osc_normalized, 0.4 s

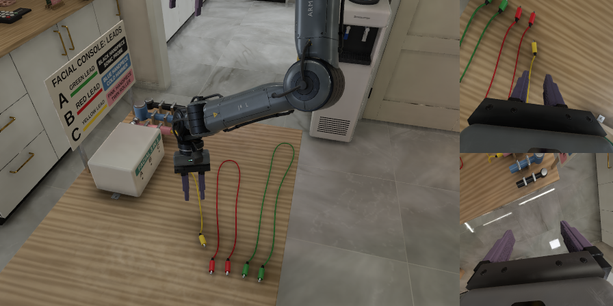R 565 12 386, 8 11 -99, 99 14 10, 94. L 167 490 97, -29 35 -89, 77 64 0, 32. Base. Camera -256 948 816, 41 -61 -67, -83 -56 0

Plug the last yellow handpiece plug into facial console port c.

[0.000, 0.000, 0.000, 0.000, 0.000, 0.000, -1.00, -0.202, 0.203, -0.159, -0.005, 0.010, 0.258, 0.33, 0.000, 0.000, 0.000]
